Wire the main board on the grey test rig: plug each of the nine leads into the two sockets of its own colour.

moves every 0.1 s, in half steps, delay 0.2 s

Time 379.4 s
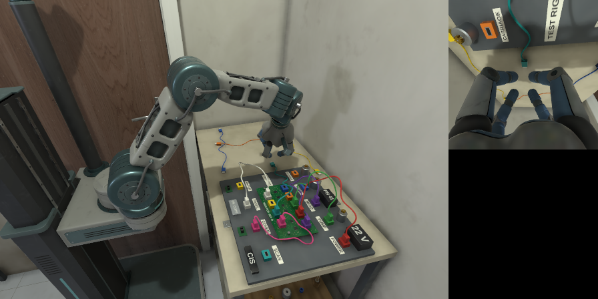C534 R543624428492589545417469547035t500473657i528500657m500527658r473500657e490540370

hold
R500500500500500500500
R502500501
hold
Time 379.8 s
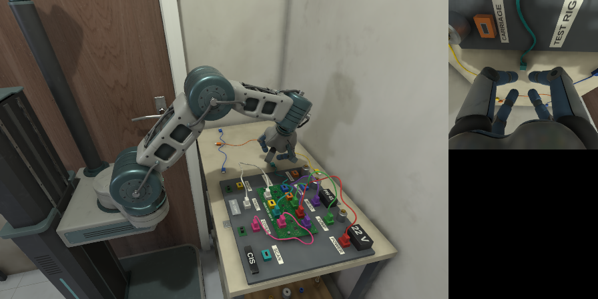C534 R543625429491589546417468545035t500473657i528500657m500527658r473500657e493542370

hold
hold
R499516502498508499500
R499530504496514501500
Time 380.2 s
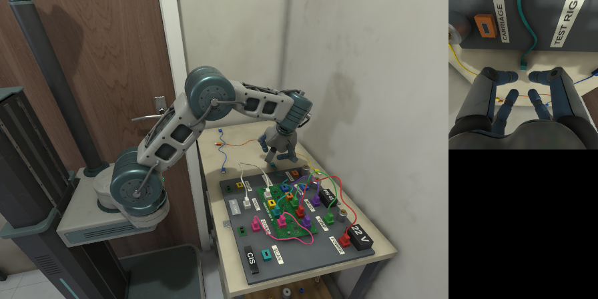C534 R543625429491589546417468545035t500473657i528500657m500527658r473500657e493542370

R497530503494512500500
R499524504496508499500
R498522501
R500518500t500505500i495500500m500495500r505500500
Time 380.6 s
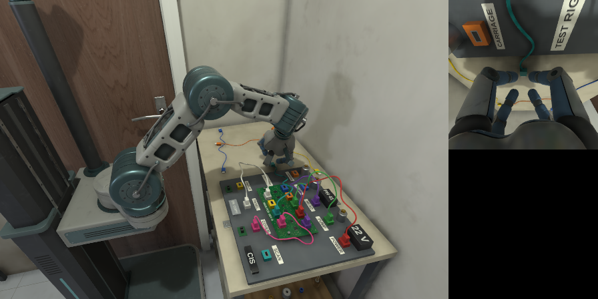C534 R543631429494590543421469553035t500473657i528500657m500527658r473500657e491543371

R500514500
R500510500t500505500i495500500m500495500r505500500
R500508500t500501499i498500499m500498499r502500499
Rt500502499i496500499m500496498r504500498
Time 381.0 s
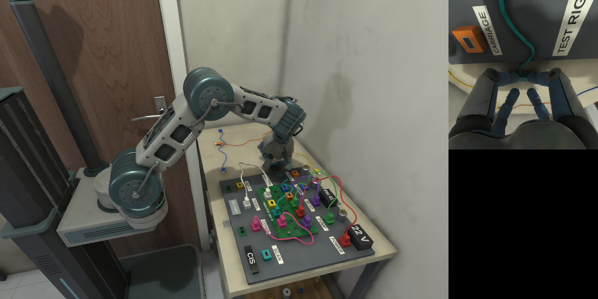C534 R543633429495590544421470553026t500477657i523500657m500523658r477500657e492543372

Ri497500499
R500506500t500502500m500496499r503500499
hold
hold
R498506501
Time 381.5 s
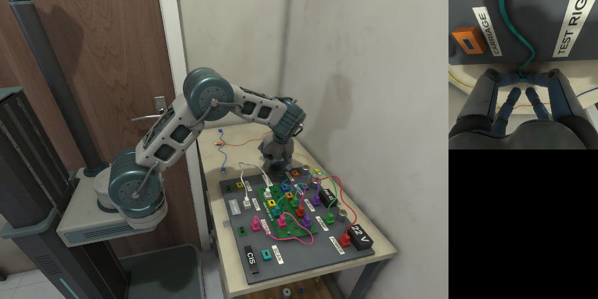C534 R543634429495590543421470553021t500478657i521500657m500519656r481500656e492544372

R498504501
hold
R499502502
R499500502
R499498502
R498494501
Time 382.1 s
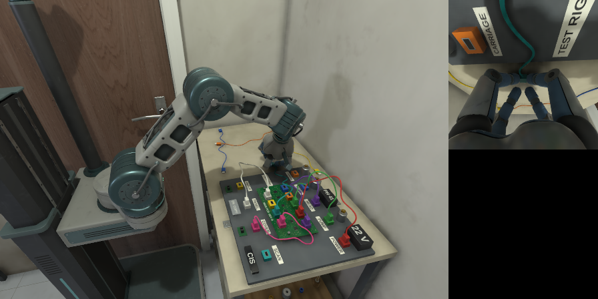C534 R543634429495590543421470553020t500478657i522500657m500518656r481500656e492543372

R500490500t500502499i497500499
R501486498
R501484498
R500482500
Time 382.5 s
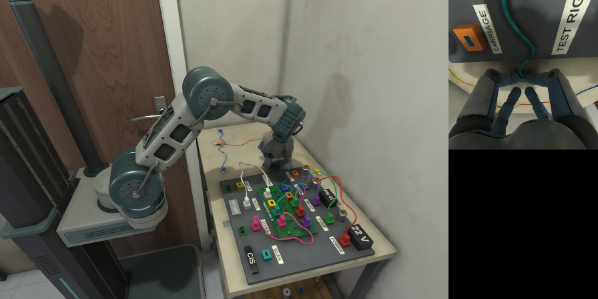C534 R543632429495590543421470553020t500478657i522500657m500518656r481500656e491543372

R500482500
R500488500
hold
hold
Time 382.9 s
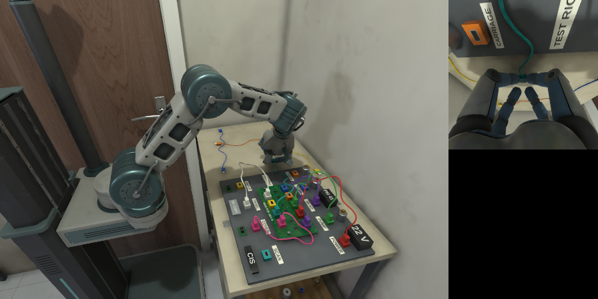C534 R543628429495590543421470553020t500479657i522500657m500518656r481500656e491542371

hold
R499488496490524497500
R496478491481546493500
R491470489478556490500
R494472486480558488500
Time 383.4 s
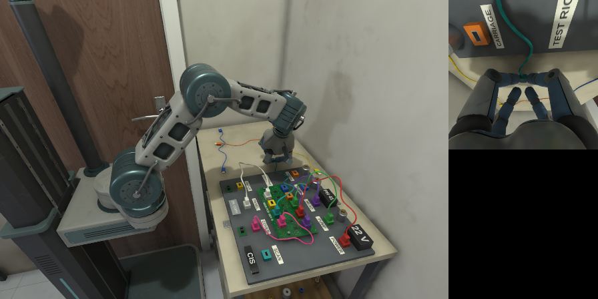C534 R543627429500592540427473563020t500479657i522500657m500518656r481500656e485537372

R496474484483558485500
R494474484486558484500
R492482485489558480500
R494496486491558479500
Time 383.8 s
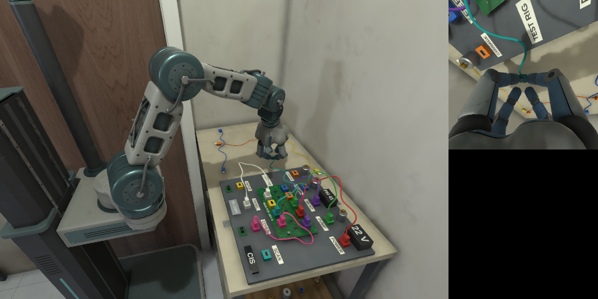C534 R543621425525594521462489592020t500479657i522500657m500518656r481500656e472530374

R494510484494558476500
R493518481497558472500e477504529
R490524483500556469500e480512534
R490524483503554468500
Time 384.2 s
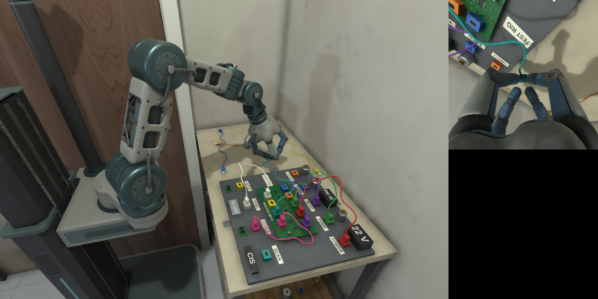C534 R542621421543590506496495600020t500479657i522500657m500518656r481500656e465528378

R491524481507550467500
R492526483509546467500
R494526490506528477500
R497524497501512490500
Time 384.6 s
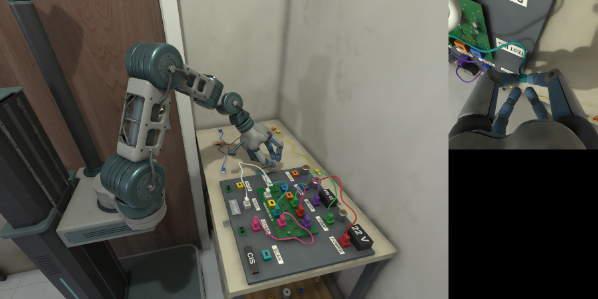C534 R541626417562578489532488594020t500479657i522500657m500518656r481500656e463532387

R498520499
R500514500
hold
hold
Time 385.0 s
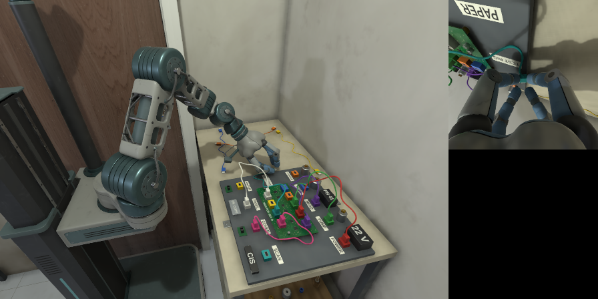C534 R540631416566573485539484591020t500479657i522500657m500518656r481500656e464534391

R500502500
hold
hold
R498506499502496494500t500501500i499500499
R498510501504494487500t500501500i501500500
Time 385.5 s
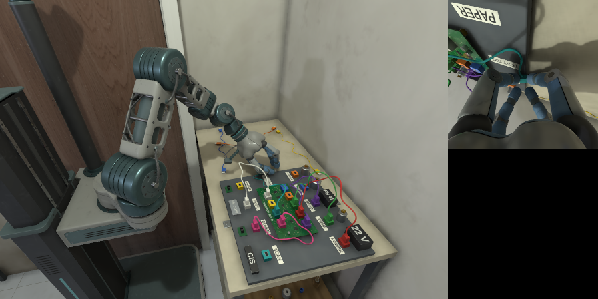C534 R540631416566574485539484591020t500479657i521500657m500518656r481500656e464534391

R496512501503492482500i500500501
R496514501503492482500t500501500i500500501
R498516501
R499518504501498496500t500499500m500503501r497500501
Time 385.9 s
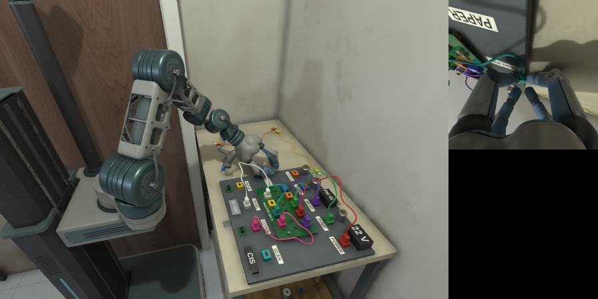C534 R540632416575566489533478592019t500479657i522500657m500518656r481500656e462536393

R501516504t500502499i495500498m500498499r502500499
R501512504i494500498m500497499r503500499
R499504504
R499496504
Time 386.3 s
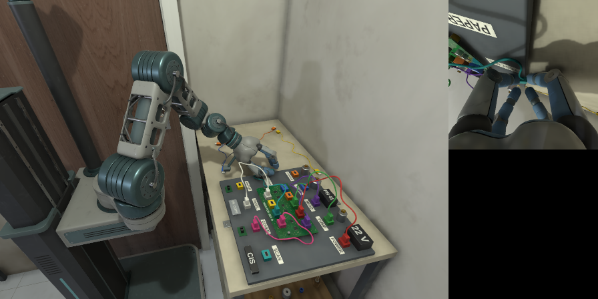C534 R540632416576564489532477592019t500480656i521500657m500517656r482500655e462537394

R499486502
R500478500i496500498m500501500r499500500
R500476500r498500501
R501480498
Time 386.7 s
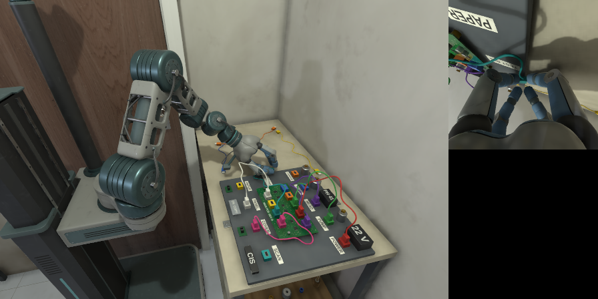C534 R540629416576564490532477592017t500479657i521500657m500515655r484500655e461535392

R502486501
hold
hold
hold
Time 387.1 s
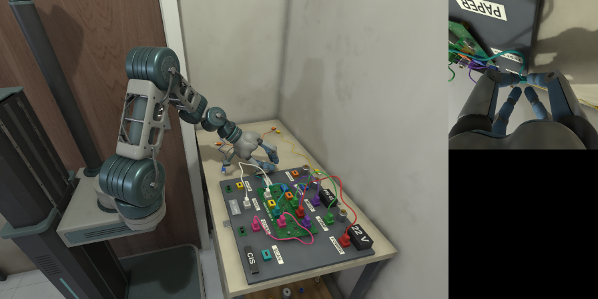C534 R540626416576564490532477592018t500479657i522500657m500516655r482500656e460533390

Rt500504499i493500497m500497499r503500499
Rt500505498i492500496r504500498
Rm500496498r504500498
Ri492500496
Rm500498499
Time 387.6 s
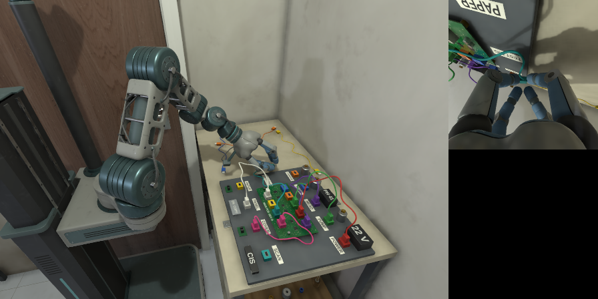C534 R540626416576564490532477592015t500480656i521500657m500514654r485500654e460533390

hold
hold
R502482492511506513500
R507462483522516525500
R508450465537530523500t500505498i491500496m500499500r502500499
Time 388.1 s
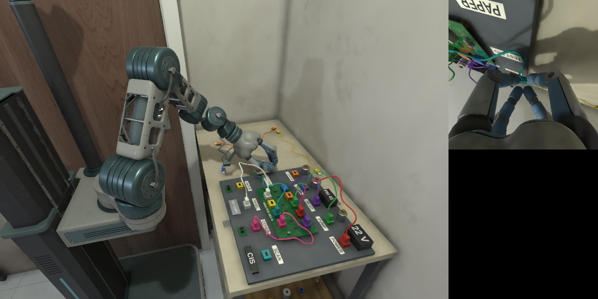C534 R540625416573567491534476591013t500480656i521500657m500512653r486500654e460532388

R506448454550544516500
R507446446555552513500
R507448444555556513500t500506498i489500496m500498499r503500499
R507450446552558514500t500507497i487500495m500496498r505500498
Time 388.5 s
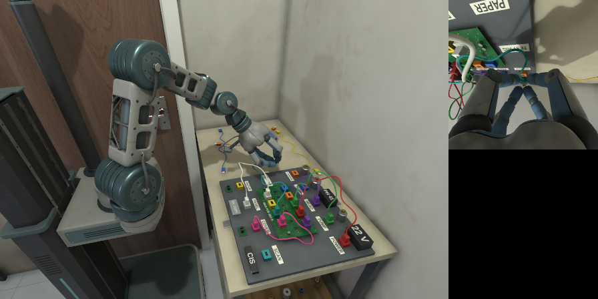C534 R541615407561579495561456566012t500480656i521500657m500512653r487500653e456526372

R505450445550560516500t500508496i485500493m500494497r506500497
R503452445550560516500t500509495i483500492m500493496r507500496
R500454446547562517500t500510494i481500490m500492495r508500495
R498454446545564519500t500510495
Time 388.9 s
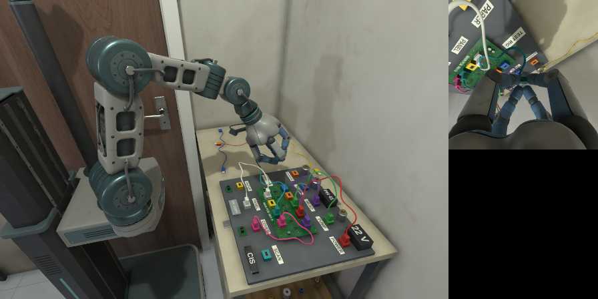C534 R542605396551586502585449515010t500481656i521500657m500510653r489500653e451524361

R497458445543564518500t500509496
R487474434539566515500
R476488421537570510500
R468498412535572508500
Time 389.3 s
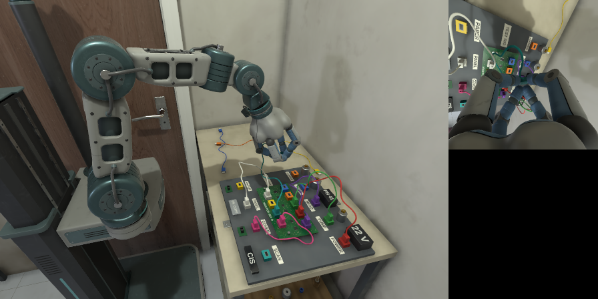C534 R541597384542591507584465460009t500482655i521500657m500509652r489500652e447523354

R467502410533572507500
R464504411533572507500
R464504413534572505500
R466504414534572505500
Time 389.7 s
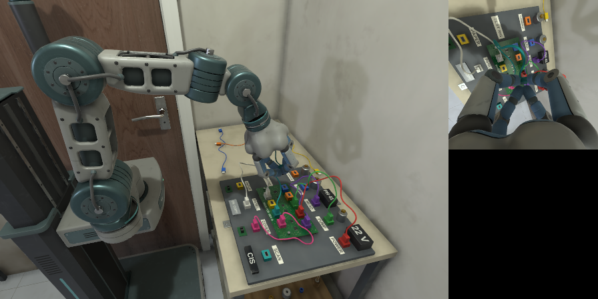C534 R533597363541591509547487412008t500482655i521500657m500509652r489500652e438522348

R465506416533572507500
R467508418533572507500e470504481
R464516420531570507500
R461546431528560504500
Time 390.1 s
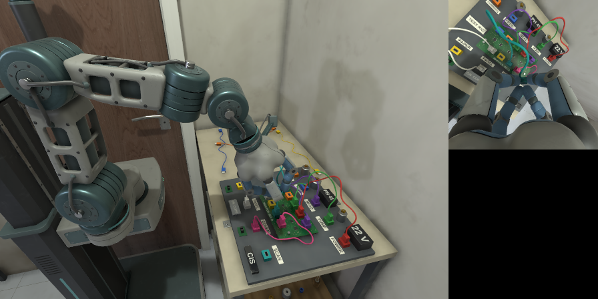C534 R527598347541591509502509400008t500482655i521500657m500509652r489500652e430522344

R462576448524550503500
R465590463518540503500i481501490
R466586472514532502500i481501490
R473574478513526499500i481502490
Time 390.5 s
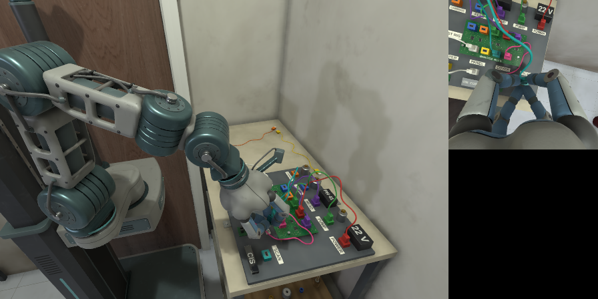C534 R519611335542590509465526410008t500482655i521500657m500509652r489500652e428523341

R478560482510520501500i481502490
R487534488i481502490
R497510497500504500500t500505498i487502493m500499499r502500499
Rt500501500i492502496m500503502r497500502
